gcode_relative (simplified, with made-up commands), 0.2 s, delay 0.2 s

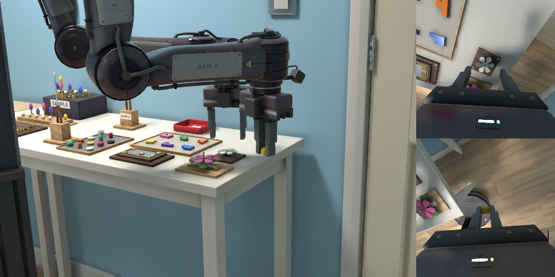R 414 -161 95, 0 0 -100, 14 -99 0, 18. L 472 81 67, 0 0 -100, 71 -70 0, 67. Base. Camera -215 -1021 410, 48 84 -26, 86 -50 -3

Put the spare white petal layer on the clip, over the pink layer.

T1 G91 G1 X0.0 Y0.0 Z0.0 A0.0 B0.0 C0.0 S0.0
T2 G91 G1 X-1.3 Y0.6 Z-12.2 A0.1 B-0.2 C0.2 S66.6
